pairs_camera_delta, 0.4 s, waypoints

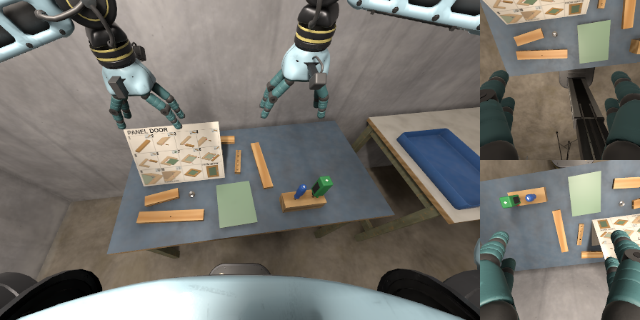R 122 -123 406, 0 57 82, -100 0 0, 112, tips 19 -66 131, 19 66 131, -19 66 131, -19 -66 131. L -213 -99 413, 0 57 82, 100 0 0, 112, tips 19 66 131, 19 -66 131, -19 -66 131, -19 66 131. Base. Head 0 55. Camera 815, 0 -57 -82

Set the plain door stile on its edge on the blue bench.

R: position x=+20 y=+16 z=+1 rotation rx=-0.1 ry=-12.1 rz=-17.4 | L: position x=-27 y=+50 z=+1 rotation rx=-0.1 ry=-5.6 rz=-8.0 | head pan=+0.1 tilt=+0.0
